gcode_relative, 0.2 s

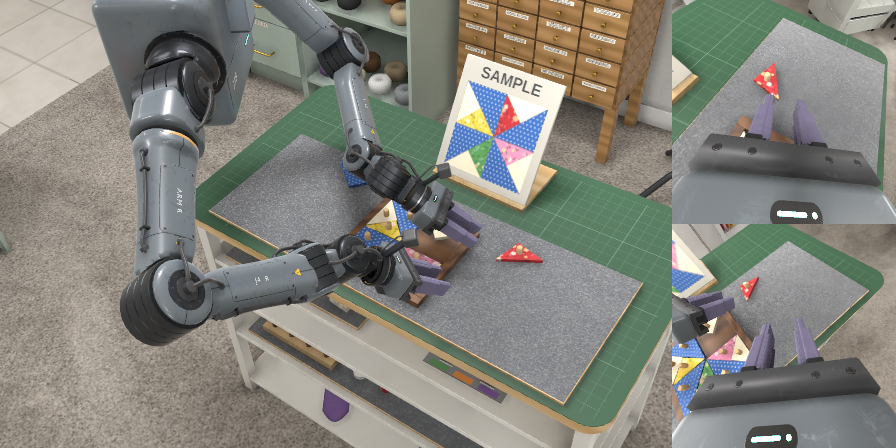R 440 -270 154, 74 30 -60, 37 -93 0, 30. L 514 -85 85, 80 -22 -56, -27 -96 0, 30. Base. Camera 420 -1189 1217, -12 70 -70, 99 7 -9

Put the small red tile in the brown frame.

T2 G91 G1 X27.6 Y3.4 Z-2.8 A-0.1 B0.1 C7.6 S29.7
